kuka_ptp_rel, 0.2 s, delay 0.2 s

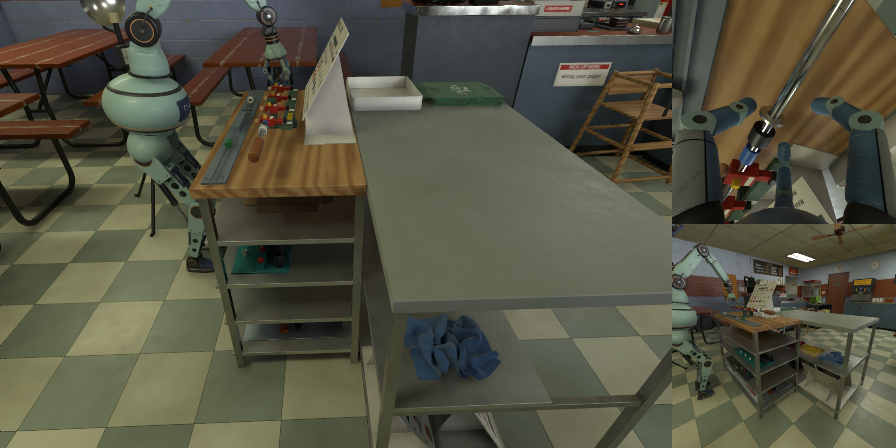R joints -13 27 111 -7 26 19, 479 112 915, 17 2 -99, 99 0 17, 70, tips 0 -43 147, 37 21 146, -37 21 146. Torso joints 288. Base. Camera 662 -1657 1332, 3 83 -56, 100 -3 0

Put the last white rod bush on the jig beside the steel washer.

PTP_REL {A1 -0.07, A2 -2.11, A3 -0.43, A4 0.48, A5 2.54, A6 -0.49}
